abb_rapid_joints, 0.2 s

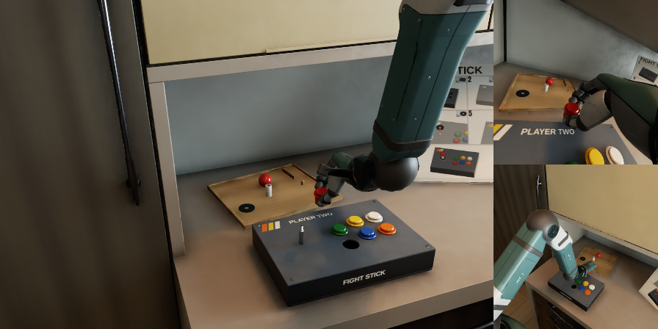R joints 24 45 119 -43 29, 609 -212 90, 49 10 -87, 65 -71 29, 25, tips 15 26 124, 24 66 125, 6 64 125. Torso joints 616. Camera 78 362 519, 73 -53 -42, -60 -80 -4
MoveAbsJ [24.0,45.1,119.0,-42.9,28.7], vmax, fine, tool0;
g_MoveTo 24.9;
Set_thumb [15.2,25.5,124.3];
Set_index [24.1,66.4,125.1];
Set_middle [6.4,64.5,125.1];
Set_torso [615.9];

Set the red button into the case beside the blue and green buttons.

MoveAbsJ [24.0,42.0,129.1,-51.2,27.3], vmax, fine, tool0;
g_MoveTo 10.1;
Set_thumb [15.5,32.5,122.5];
Set_index [23.6,63.2,124.4];
Set_middle [6.3,60.7,123.8];
